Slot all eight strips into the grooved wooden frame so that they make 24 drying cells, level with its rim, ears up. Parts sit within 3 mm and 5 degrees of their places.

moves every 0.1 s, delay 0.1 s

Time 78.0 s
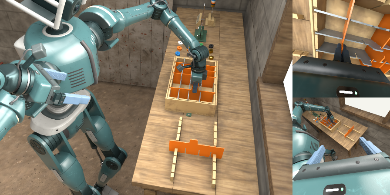C543 R453626394565558549561498421110e384658346 L559744525500600501519499598003e513659574

hold
hold
L500501500500500500523
hold
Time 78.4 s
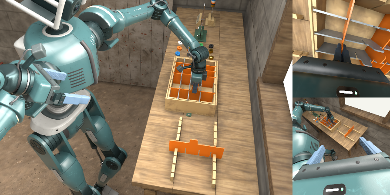C543 R453626394565558549561498421110e384658346 L559744525500600501519499598009e513659574

hold
L500500500
hold
hold
L500493500
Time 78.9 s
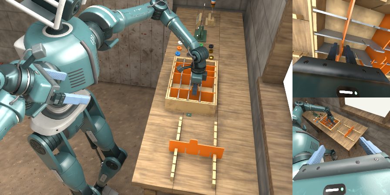C543 R453626394565558549561498421110e384658346 L559744525500600501519499598026e513659574

L500480500
L499469492
L496464477
L494470460
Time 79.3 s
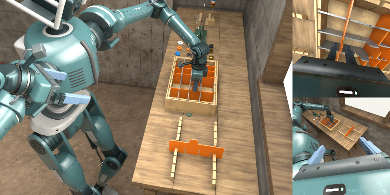C543 R453626394565558549561498421110e384658346 L559735522500600501518499598026e513657575

L492483446
L491494438e527496462
L490499437
L491500437
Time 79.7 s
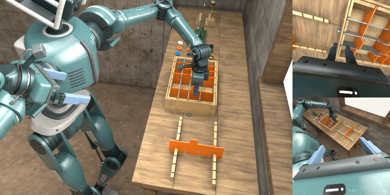C543 R453626394565558549561498421110e384658346 L555728498500600501519499598026e523655559

L490501437
L490501437
L490501436
L491503438e508503445
